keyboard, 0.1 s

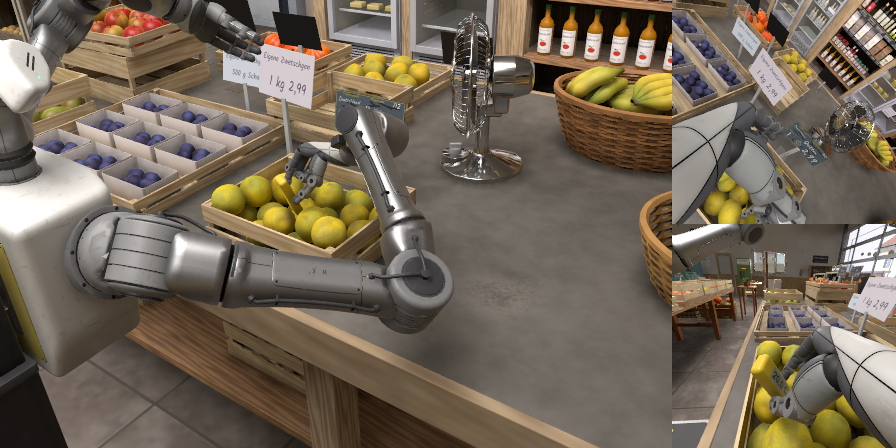R -127 631 1170, -57 80 -17, -51 -19 83, 13, tips 15 30 134, 17 70 135, 7 47 76, -11 44 67. L -176 349 1272, 88 46 -9, 13 -43 -89, 104, tips 9 10 133, 25 -112 135, 6 -113 135, -11 -113 131. Camera 792, -3 52 85, 100 6 0

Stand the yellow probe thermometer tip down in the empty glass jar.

R> a4 r13 s5 x13 ring 0 1 -1
